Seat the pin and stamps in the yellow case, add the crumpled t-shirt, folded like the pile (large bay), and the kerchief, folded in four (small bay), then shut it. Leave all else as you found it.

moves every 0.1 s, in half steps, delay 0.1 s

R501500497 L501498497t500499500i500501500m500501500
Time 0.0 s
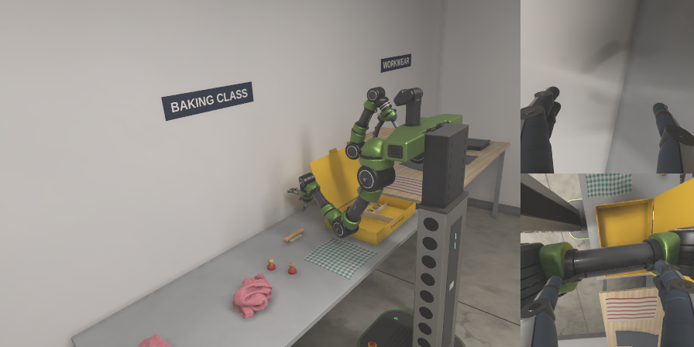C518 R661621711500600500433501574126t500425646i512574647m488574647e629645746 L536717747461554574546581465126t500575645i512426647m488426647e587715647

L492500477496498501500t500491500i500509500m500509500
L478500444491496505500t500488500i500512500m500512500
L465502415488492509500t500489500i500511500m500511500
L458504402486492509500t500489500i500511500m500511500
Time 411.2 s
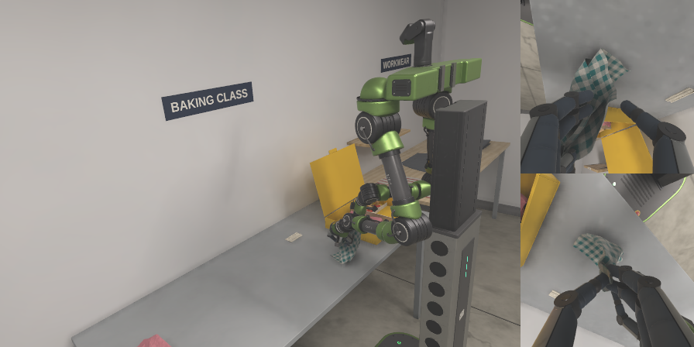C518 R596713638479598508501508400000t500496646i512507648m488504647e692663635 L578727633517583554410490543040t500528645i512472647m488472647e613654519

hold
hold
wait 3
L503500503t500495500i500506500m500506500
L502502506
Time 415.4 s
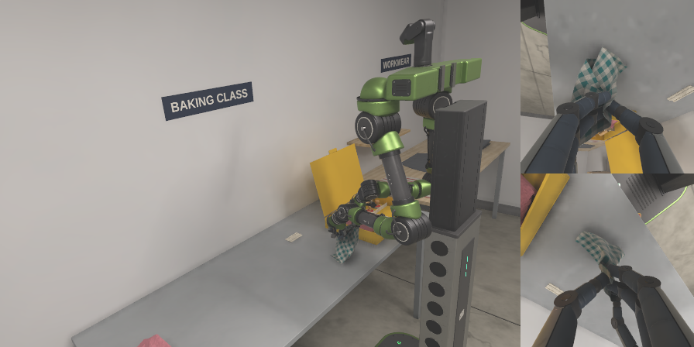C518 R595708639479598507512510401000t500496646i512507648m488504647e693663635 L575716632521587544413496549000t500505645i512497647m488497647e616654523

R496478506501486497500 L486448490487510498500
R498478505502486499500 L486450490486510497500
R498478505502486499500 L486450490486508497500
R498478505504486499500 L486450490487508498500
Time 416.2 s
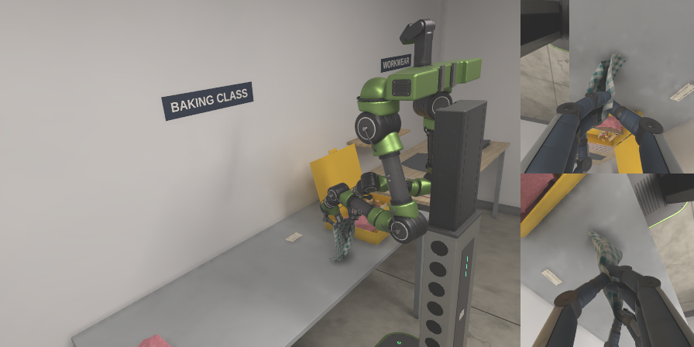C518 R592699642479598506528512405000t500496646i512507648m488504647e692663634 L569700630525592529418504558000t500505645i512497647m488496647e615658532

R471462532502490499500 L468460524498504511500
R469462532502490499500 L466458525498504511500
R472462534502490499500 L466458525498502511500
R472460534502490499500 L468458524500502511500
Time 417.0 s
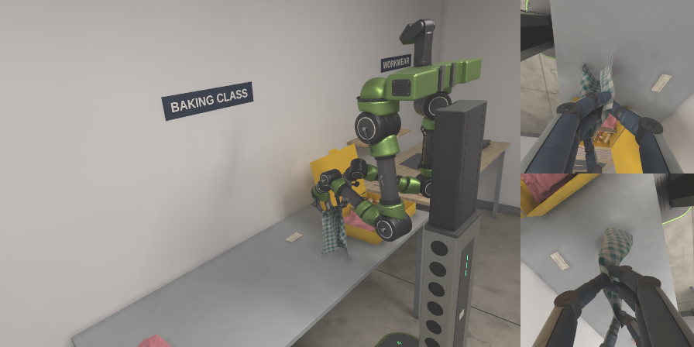C518 R581687653479598504538512408000t500497646i512507648m488504647e681664632 L559688639516595526421496561000t500505645i512497647m488496647e608662543

R453498559 L448496555501496502500
R453498559502498499500 L446496556
R453498559 L448496555
R453496559 L448496555500496500500
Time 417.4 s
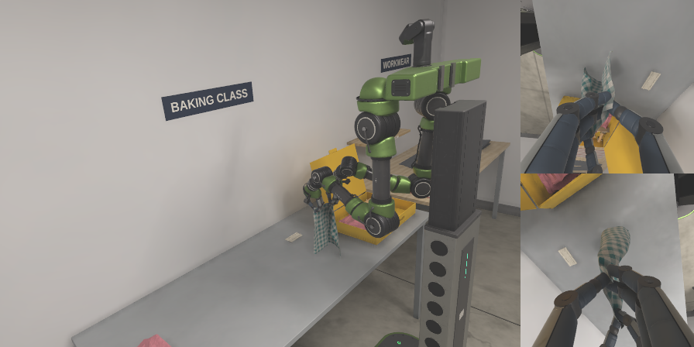C518 R571687665479598504539512409000t500497646i512507648m488504647e670663634 L549687650515595526420496560000t500505645i512497647m488496647e599664557

R454496561502498499500 L448496555
R456496561 L448496555
R456498561 L448496555501496502500
R456498561 L448496555
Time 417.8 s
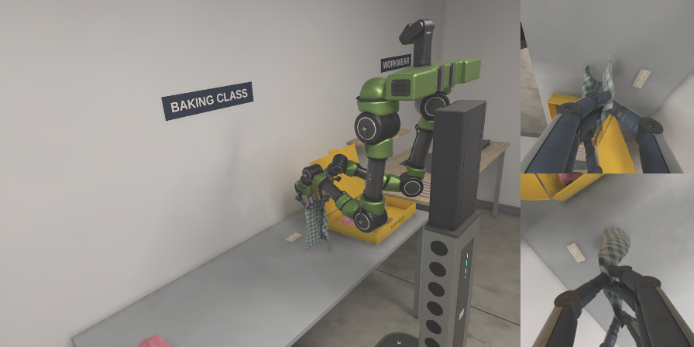C518 R562686675479598504540512409000t500497646i512507648m488504647e660661637 L540687660515595526420497560000t500505645i512497647m488496647e592663568

R457498556500498500500 L451496552
R472498540 L464496534
R489498521
hold
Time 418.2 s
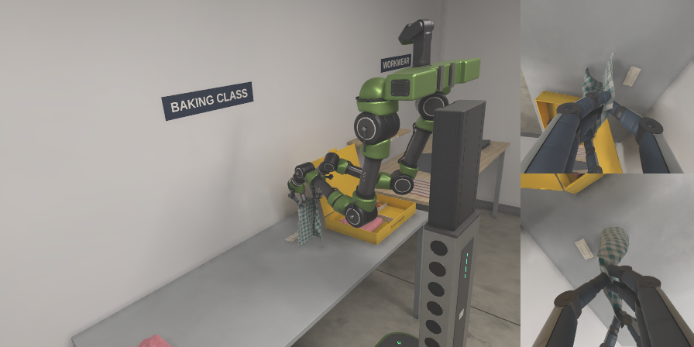C518 R555686682479598504541512410000t500497646i512507648m488504647e654659640 L533687667515595526419497559000t500505645i512497647m488496647e587662575

L499496498
hold
hold
hold
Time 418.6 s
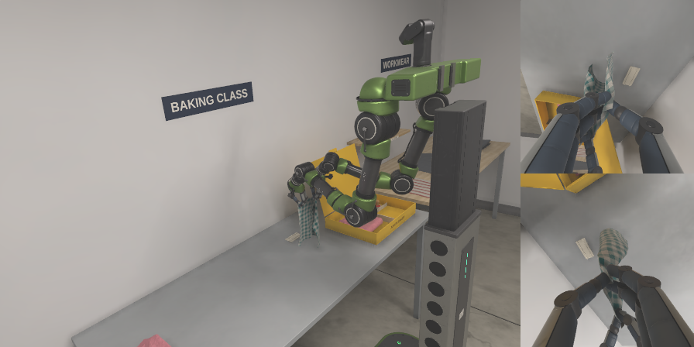C518 R555686682479598504541513410000t500497646i512507648m488504647e653659640 L533686667515595526419496559000t500505645i512497647m488496647e587662575

hold
hold
hold
hold
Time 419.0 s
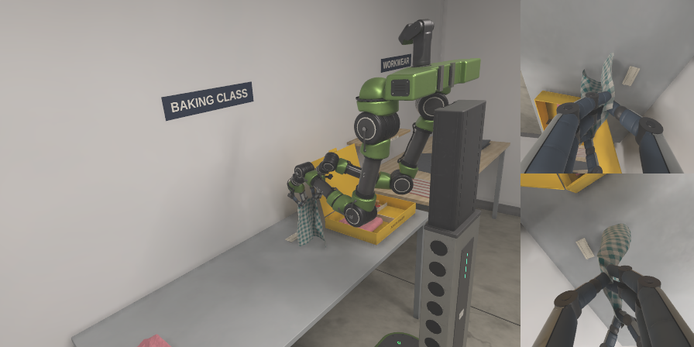C518 R555686682479598504541512410000t500497646i512507648m488504647e653659641 L533686668515595526419496559000t500505645i512497647m488496647e587662575

hold
hold
hold
hold
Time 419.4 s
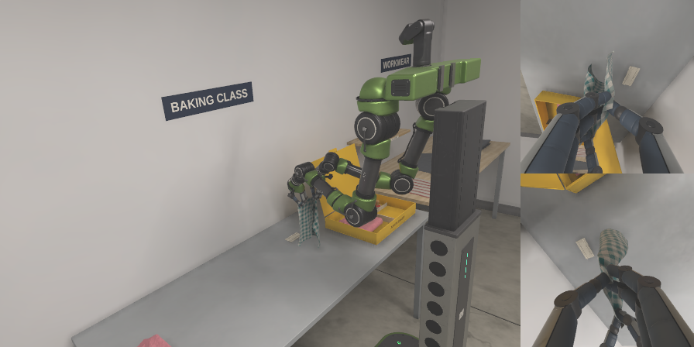C518 R555686682479598504541513410000t500497646i512507648m488504647e653659640 L533686667515595526419496559000t500505645i512497647m488496647e587662575

hold
hold
hold
hold
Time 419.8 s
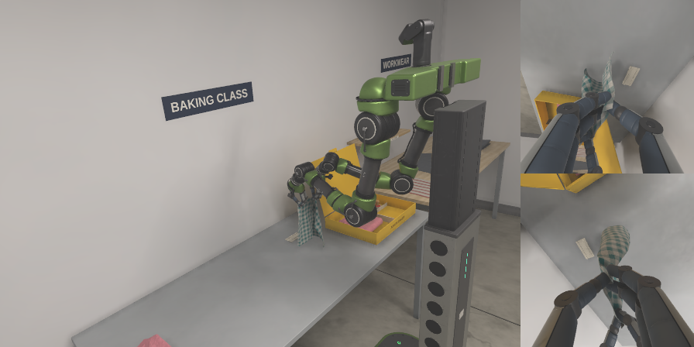C518 R555686682479598504541513410000t500497646i512507648m488504647e653659640 L533686667515595526419496559000t500505645i512497647m488496647e587662575

hold
hold
hold
hold
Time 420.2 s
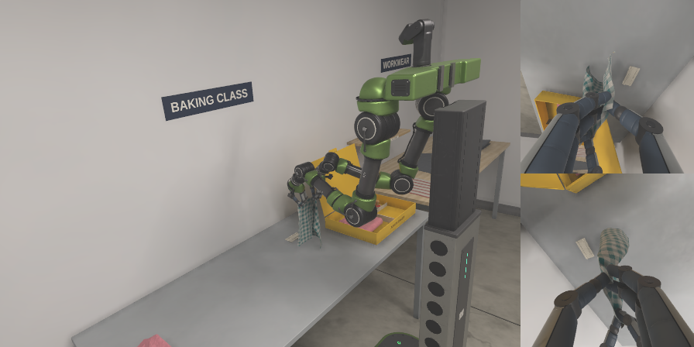C518 R555686682479598504541513410000t500497646i512507648m488504647e653659640 L533686667515595526419496559000t500505645i512497647m488496647e587662575

hold
hold
hold
hold
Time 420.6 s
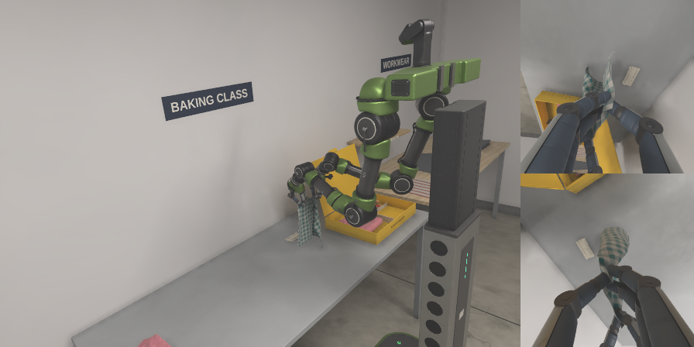C518 R555686682479598504541513410000t500497646i512507648m488504647e653659640 L533686667515595526419496559000t500505645i512497647m488496647e587662575

hold
R506502504 L498500501
R502502518500498500500 L497500514500496500500
R500504534500496500500 L496502531
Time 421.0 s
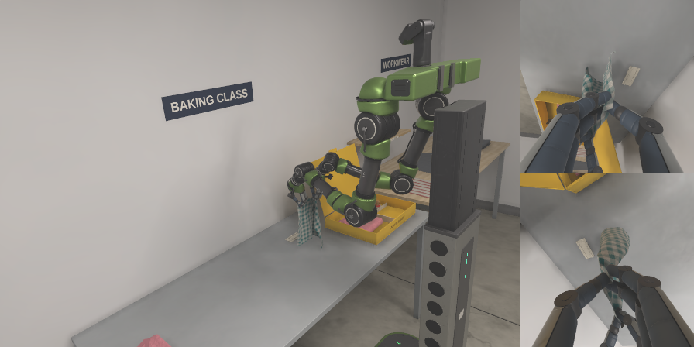C518 R555686683479598504542512410000t500497646i512507648m488504647e653659641 L533687668515595526419496559000t500505645i512497647m488496647e587661576

R500504547500494500500 L497502544501494502500
R499504551500494500500 L496504548501494502500
R498504552500494500500 L496502548
R500506547500494500500 L499504543500496500500
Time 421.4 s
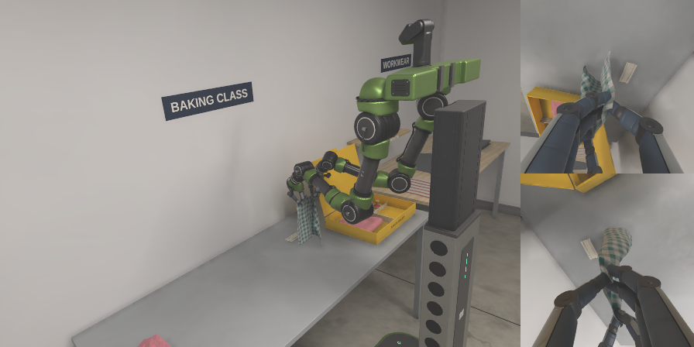C518 R554687690478598503545512411000t500497646i512507648m488504647e652659643 L533687675514595527418496557000t500505645i512497647m488496647e585660580

R507514525 L506512521500496500500
R515524499 L512522498
R520532480 L518530479
R524532472 L520530472
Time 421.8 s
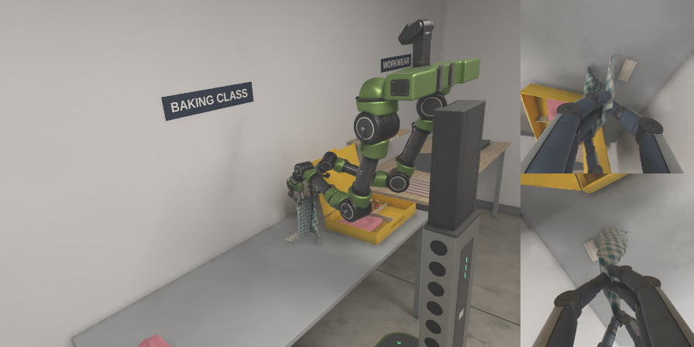C518 R555690693478598502547512412000t500497646i512507648m488504647e653659644 L534690678514595526417497556000t500505645i512497647m488496647e585660582

R528526466 L525524463
R533518461 L528516460
R535512455 L532512454
R538510452 L534510452
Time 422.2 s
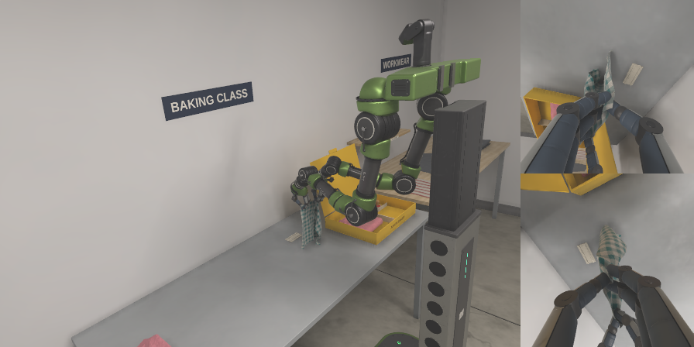C518 R560694687478597502547513412000t500497646i512507648m488504647e659661640 L539694672514595527417496556000t500505645i512497647m488496647e589662575

R542512446 L538512446
R547514441 L542512440
R549514435 L545514435
R548514434 L546514432
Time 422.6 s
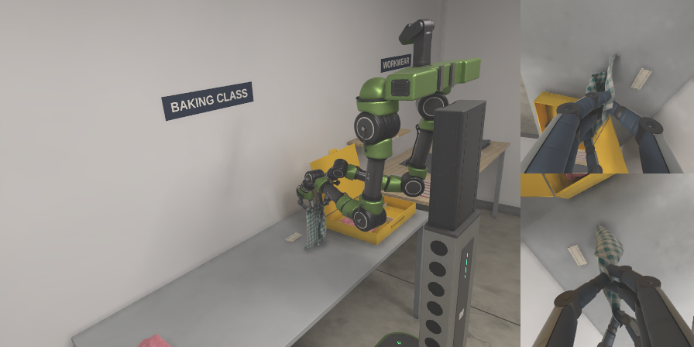C518 R567696677478597502547513412000t500497646i512507648m488504647e668663636 L545696662514595527417496556000t500505645i512497647m488496647e595663564

R549514435 L546514432
R549516435 L546516434
R550524437 L545524437
R548534438 L543532438
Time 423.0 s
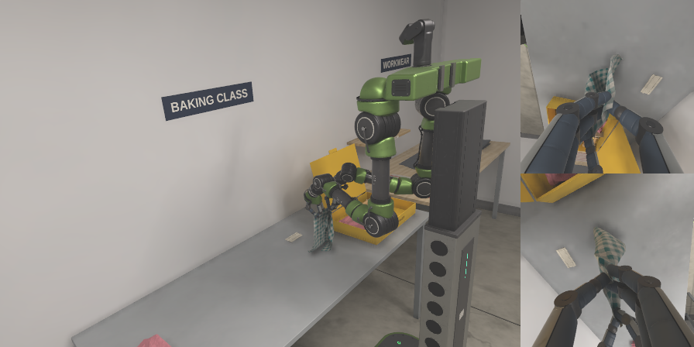C518 R574699666478597502547513412000t500497646i512507648m488504647e678664633 L553699651514595527417496556000t500505645i512497647m488496647e602663552

R548540438 L543538438
R546544439 L543540438
R547544441 L543542438
R547544441 L542544440
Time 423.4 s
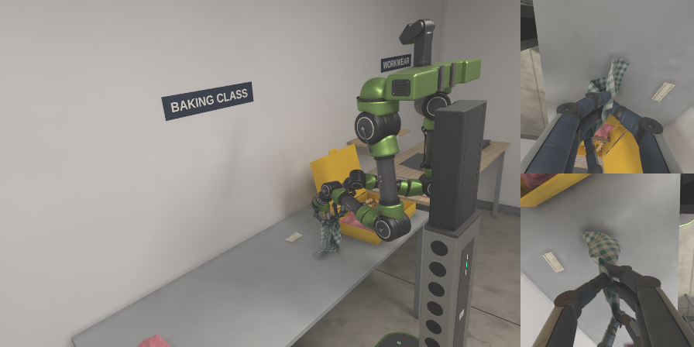C518 R582705656478597502547513413000t500497646i512507648m488504647e688663632 L561706640514595527417496556000t500505645i512497647m488496647e608661540

R544548446 L540548445
R539552450 L535550449
R535556455 L532554452
R533556456 L530556455
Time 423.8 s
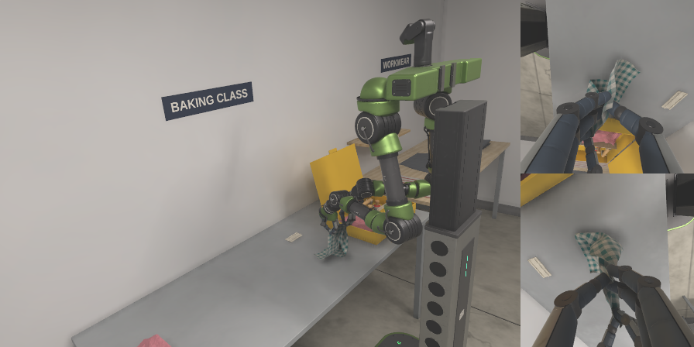C518 R588713648478597503547513413000t500497646i512507648m488504647e694663633 L566713633514595527417496556000t500505645i512497647m488496647e612659532

R535558455 L530556455
R536556457 L531554457
R529552464 L527552463
R524548472 L521548471
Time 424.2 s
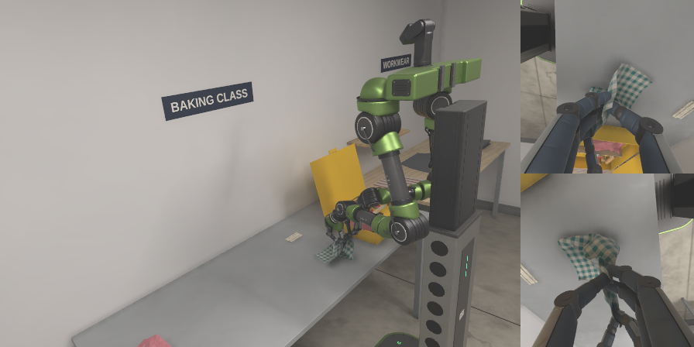C518 R593723640478597503547513413000t500497646i512507648m488504647e699662635 L572723625514595527417496555000t500505645i512497647m488496647e615655523

R518546479 L515546476
R517546481 L514544480
R517546483 L514544480
R517546483 L514544480
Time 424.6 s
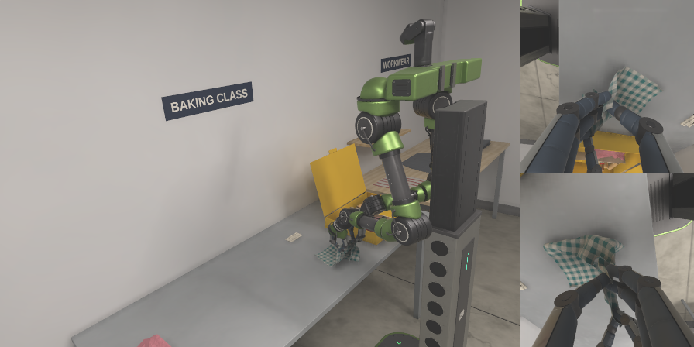C518 R596731636478597502547513413000t500497646i512507648m488504647e699662636 L575731621514595527417496555000t500505645i512497647m488496647e615654521

R517544481 L513544478
R517544481 L514544480
R515546484 L513544483
R513546489 L510546486
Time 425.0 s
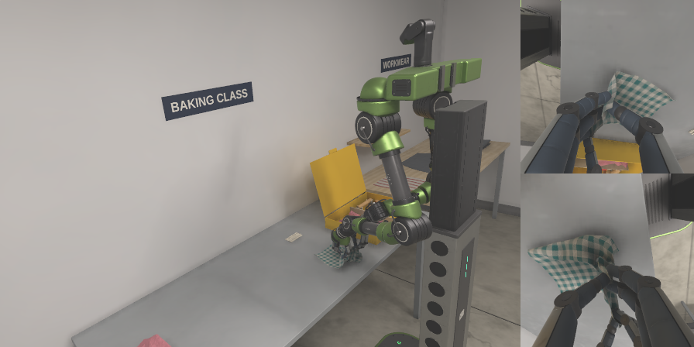C518 R598738633478597503547513413000t500497646i512507648m488504647e699662637 L577739618514595527417496555000t500505645i512497647m488496647e614653520

R509548490 L508548487
R510548492 L507548489
R510548492 L509548488
R512546491 L507544489
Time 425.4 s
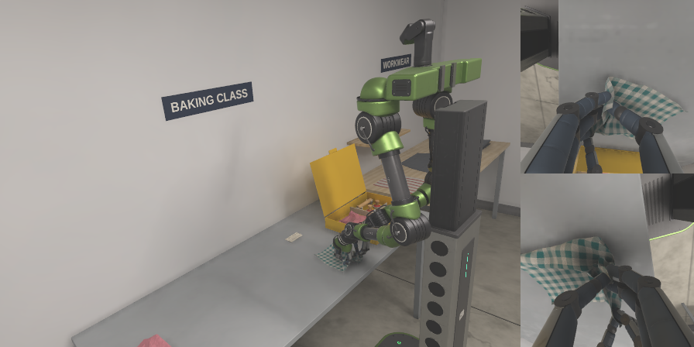C518 R599746631477597502547513413000t500497646i512507648m488504647e696662637 L578747616513595527417496555000t500505645i512497647m488496647e613654521

R509532495 L505530492
R506518498
hold
L502502499
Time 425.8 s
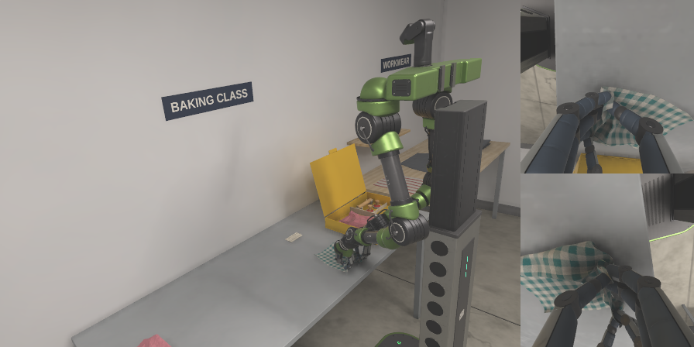C518 R600750631478597502547513413000t500497646i512507648m488504647e695662637 L579750615513595527417496555000t500505645i512497647m488496647e613654521

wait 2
Rt500524485m500480490
Rt500514491i500488493m500489494
Rt500494498i500505498m500507499
Rt500485499i500515499m500519500
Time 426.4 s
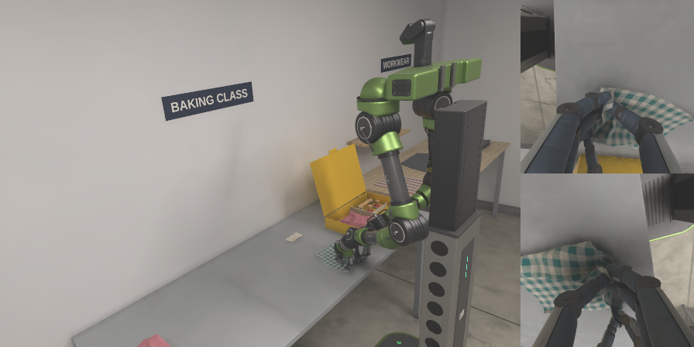C518 R600750631478597502547513413000t500496646i512507647m488504647e695662637 L579751615513595527417496555000t500505645i512497647m488496647e613655521

Rt500478500i500518500m500519500
R502500499t500482501m500516501
Rt500491500i500507500m500507500
Rt500498500i500502500
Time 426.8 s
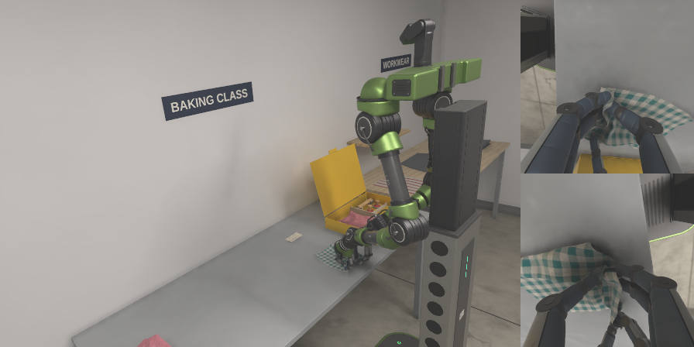C518 R600751631478597502547513413031t500475645i512523647m488523647e695662637 L579751615513595527417496555000t500505645i512497647m488497647e613654521

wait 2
R500498500
R502492499
R503486501
R505480502
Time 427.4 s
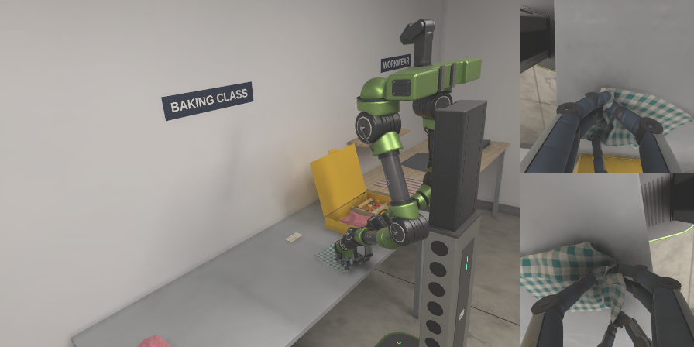C518 R600750631478597502547513413032t500475645i512524646m488524647e695662637 L579751615513595527417496555000t500505645i512497647m488497647e613654521

R503480503
R503478503
R501478504
R484474514499496498500
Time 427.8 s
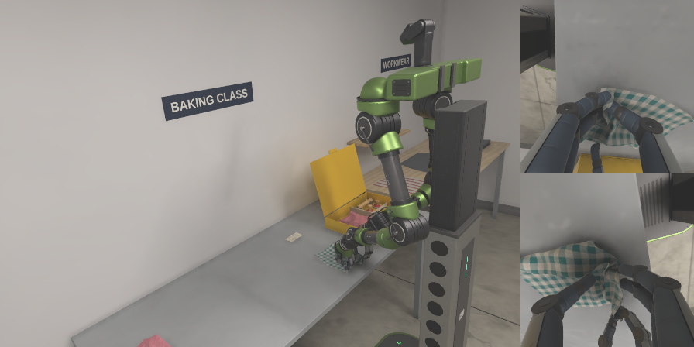C518 R601746631478597502547513413032t500475645i512524646m488524647e698662638 L579751615513595527417496555000t500505645i512497647m488497647e613654521

R463470528499494496500
R447466536496492495500
R444466539498492494500
R442464540498492494500
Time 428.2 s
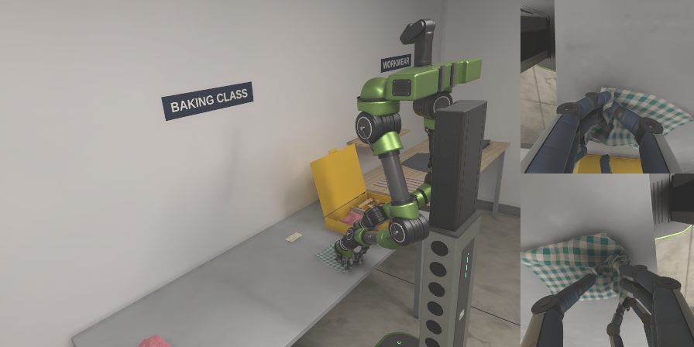C518 R595741636480598500550510414032t500475645i512524646m488524647e694663635 L579751615513595527417496555000t500505645i512497647m488497647e613654521

R442468540498492494500
R438480540498492494500
R433496537498492494500
R427506535500492494500
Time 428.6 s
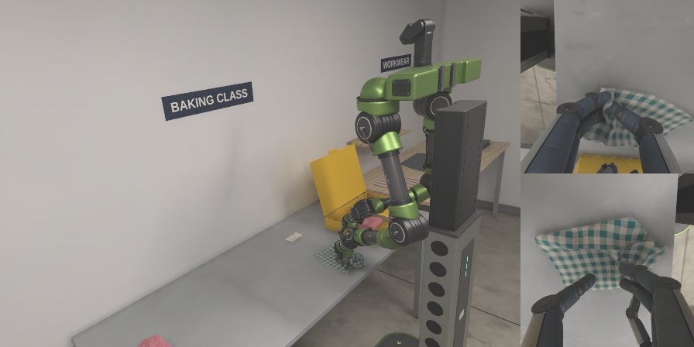C518 R584737643484599498555507417032t500475645i512524646m488524647e684664633 L579751615513595527417496555000t500505645i512497647m488497647e613654521

R426510535500494494500
R426510535500494494500
R426510535498494494500
R427510533498494494500
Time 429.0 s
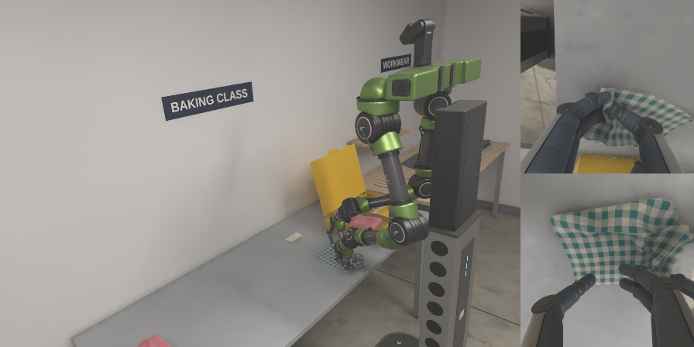C518 R572739648488599497558504419032t500475645i512524646m488524647e673663633 L579751615513595527417496555000t500505645i512497647m488497647e613654521

R427510535500494494500
R427510535500494494500
R431510533500494494500
R452506521
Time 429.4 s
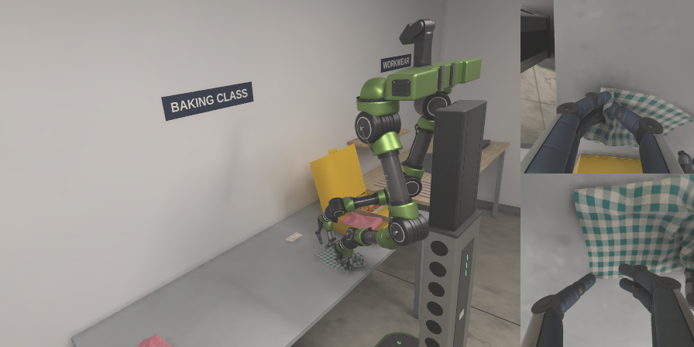C518 R558741655493600495561501421032t500475645i512524646m488524647e652659635 L579751615513595527417496555000t500505645i512497647m488497647e613654521

R476502511
hold
hold
hold
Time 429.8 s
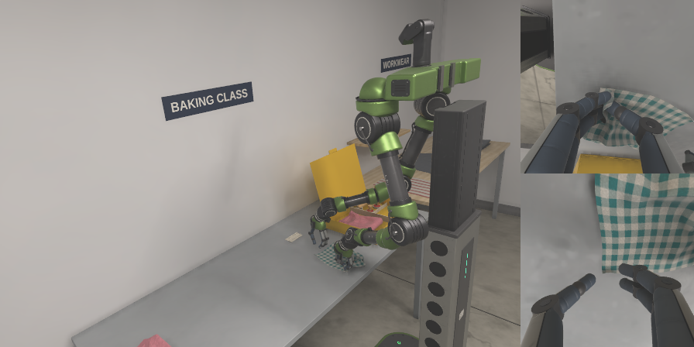C518 R553742657494600495562500422032t500475645i512524646m488524647e648658636 L578751615514595527417496555000t500505645i512497647m488497647e613654521

hold
R502504499 L502498499
R502514499e502516499 Le504512492
R502524499e502528499 Le506520487
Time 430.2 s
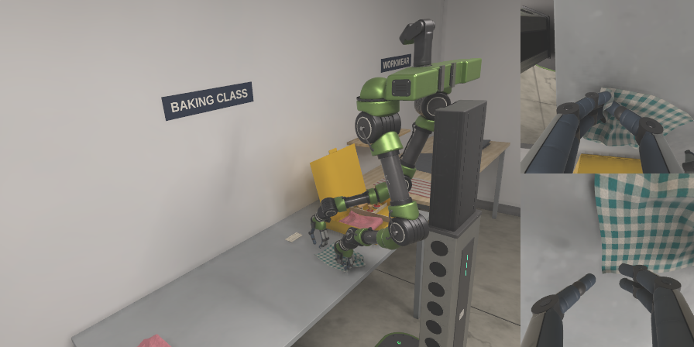C518 R553742657494600495562500422032t500475645i512524646m488524647e648658636 L579751615513595527417496555000t500505645i512497647m488497647e613655521

R502532499e502540499 L502498499e507530483
R502536499e502540499 Le507532483
R502536499e502540499 Le505530485
R502532499e502534499 Le504526488
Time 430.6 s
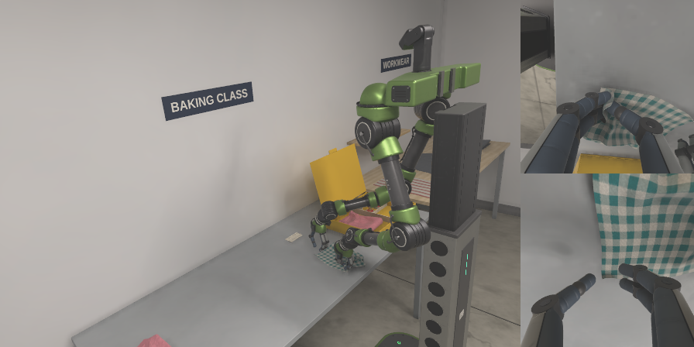C518 R553748657494600495562500422032t500475645i512524646m488524647e648665636 L579751615513595527417496555000t500505645i512497647m488497647e614660518

R502522499e502526499 L503500501
R502512499
hold
hold
